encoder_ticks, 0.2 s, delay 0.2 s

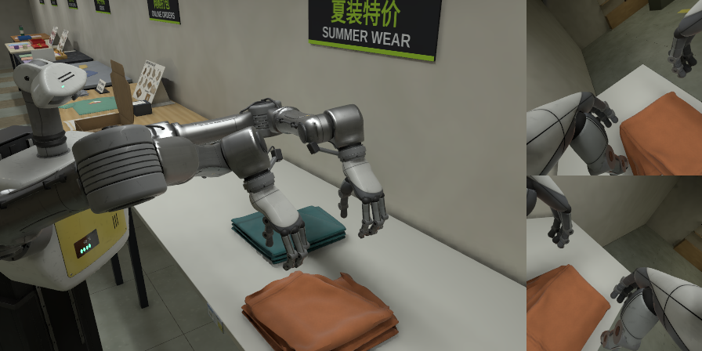R joints 114 34 -91 116 87 -84 133, 560 55 1059, -13 13 -98, 86 -47 -17, 59, tips 12 13 134, 24 89 136, 7 89 135, -12 89 131. L joints 77 62 -58 101 89 -74 18, 686 210 1059, -16 8 -98, -76 63 17, 60, tips 12 -13 134, 25 -89 136, 7 -89 135, -11 -89 131. Torso joints 682. Base. Camera 805 -715 1587, -31 86 -40, 94 32 -4
3341,2439,1009,3363,3041,1093,3565,59,12,13,134,24,89,136,7,89,135,-12,89,131,2924,2749,1391,3197,3060,1209,2249,60,12,-13,134,25,-89,136,7,-89,135,-11,-89,131,682,0,0,2048

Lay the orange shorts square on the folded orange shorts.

3347,2436,1015,3365,3050,1087,3569,59,12,13,134,24,89,135,7,89,135,-12,89,131,2924,2759,1396,3208,3067,1206,2251,60,12,-13,134,25,-89,136,7,-89,135,-11,-89,131,682,0,0,2048
